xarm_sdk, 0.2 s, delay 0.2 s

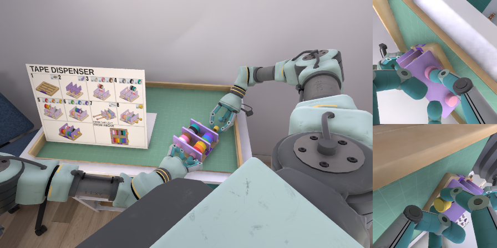R 349 -435 42, -18 75 -64, -13 63 77, 28, tips 0 28 103, 16 8 147, -16 10 148. L 308 -251 51, 19 -82 -53, -12 52 -85, 9, tips 0 0 146, 16 -10 108, -16 -10 108. Base. Head -39 51. Camera 84 -52 626, 48 -39 -78, -63 -78 0
right.set_servo_cartesian([349.4, -435.5, 41.6, 129.8, -0.5, -167.2])
right.set_gripper_position(165)
right.move_thumb(0.0, 28.4, 102.7)
right.move_index(15.8, 8.3, 147.4)
right.move_middle(-16.2, 10.1, 147.9)
left.set_servo_cartesian([308.3, -250.6, 51.0, -122.3, 0.0, -167.3])
left.set_gripper_position(56)
left.move_thumb(0.0, 0.2, 146.3)
left.move_index(16.3, -9.7, 108.0)
left.move_middle(-16.3, -9.6, 108.1)
base.move(0.0, 0.0, 0.0)
head.move(-39.1, 51.1)

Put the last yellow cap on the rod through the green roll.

right.set_servo_cartesian([348.8, -430.8, 40.4, 129.5, -0.4, -169.9])
right.set_gripper_position(74)
right.move_index(7.0, 8.0, 144.4)
right.move_middle(-7.9, 9.2, 144.9)
left.set_servo_cartesian([311.2, -251.3, 51.3, -122.3, 0.0, -167.3])
left.set_gripper_position(57)
left.move_thumb(0.0, 0.1, 146.2)
left.move_index(16.1, -9.7, 108.8)
left.move_middle(-16.3, -9.7, 108.0)
base.move(0.0, -0.2, 0.0)
head.move(-39.0, 51.0)
